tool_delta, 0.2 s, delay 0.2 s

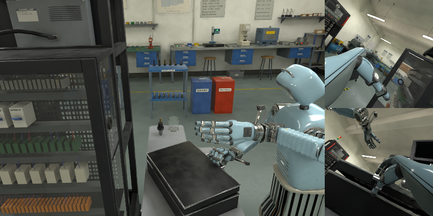R 270 699 950, -56 49 -67, -37 -87 -32, 60, tips 16 50 128, 25 126 128, 7 127 128, -11 128 123, -28 131 107. L 158 357 729, -78 16 60, 62 31 72, 108, tips 16 -23 126, 25 -155 127, 7 -155 127, -11 -156 122, -28 -156 103. Camera 817, -1 37 93, 100 2 0

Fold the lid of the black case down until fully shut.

R499491504498500500499t500500500i500500500m500499499r500500500l500500500 L500500500
